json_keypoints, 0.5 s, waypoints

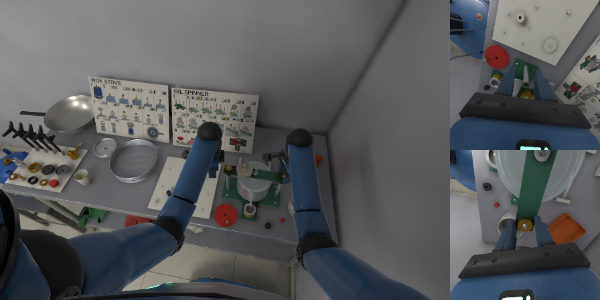R 560 -141 191, 0 0 -100, 93 38 0, 39. L 532 138 197, -1 1 -100, 98 21 0, 39. Base. Camera 102 13 951, 58 10 -81, 17 -98 0
{"right": {"points": [560.0, -140.8, 310.6, 532.8, -152.5, 190.6, 587.3, -130.3, 190.6]}, "left": {"points": [533.1, 137.5, 316.8, 561.5, 144.4, 196.6, 503.3, 132.1, 196.9]}, "base": [0.0, 0.0, 0.000]}

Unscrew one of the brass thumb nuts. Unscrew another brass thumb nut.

{"right": {"points": [560.0, -141.1, 310.5, 532.8, -152.6, 190.5, 587.3, -130.5, 190.5]}, "left": {"points": [559.6, 82.2, 329.3, 586.9, 72.9, 209.1, 530.7, 92.3, 209.5]}, "base": [-0.1, 0.1, 0.000]}
